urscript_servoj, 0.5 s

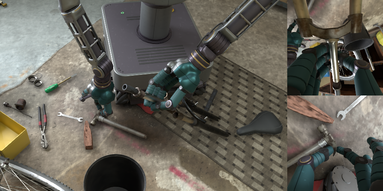R joints 66 117 20 59 54 -33 22, 325 -345 43, -9 -4 -100, -91 -41 9, 6, tips 0 -19 231, 37 124 232, 0 15 234, -37 124 232. L joints 26 96 21 87 126 4 31, 610 -147 402, 17 -66 -73, 98 15 10, 0, tips 0 10 230, 37 -6 235, 0 -12 235, -37 -1 232. Torso joints 16. Camera 1372 -421 1402, -62 18 -76, 20 98 7
servoj([1.1535, 2.0476, 0.3527, 1.0342, 0.9489, -0.5830, 0.3921]) # right
rq_move(248) # right
set_thumb([0.000, -0.019, 0.231]) # right
set_index([0.037, 0.124, 0.232]) # right
set_middle([0.000, 0.015, 0.234]) # right
set_ring([-0.037, 0.124, 0.232]) # right
servoj([0.4542, 1.6796, 0.3621, 1.5166, 2.1927, 0.0703, 0.5340]) # left
rq_move(255) # left
set_thumb([0.000, 0.010, 0.230]) # left
set_index([0.037, -0.006, 0.235]) # left
set_middle([0.000, -0.012, 0.235]) # left
set_ring([-0.037, -0.001, 0.232]) # left
set_torso([0.016])

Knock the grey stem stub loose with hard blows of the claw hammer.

servoj([0.9320, 2.0576, 0.3116, 0.9439, 1.2898, -0.7630, 0.2560]) # right
rq_move(255) # right
set_thumb([0.000, -0.002, 0.223]) # right
set_index([0.037, 0.125, 0.232]) # right
set_middle([0.000, -0.012, 0.222]) # right
servoj([0.4441, 1.6674, 0.3523, 1.5271, 2.2006, 0.0768, 0.5376]) # left
set_thumb([0.000, -0.006, 0.222]) # left
set_index([0.037, 0.003, 0.231]) # left
set_middle([0.000, 0.000, 0.230]) # left
set_ring([-0.037, 0.005, 0.229]) # left
set_torso([0.017])
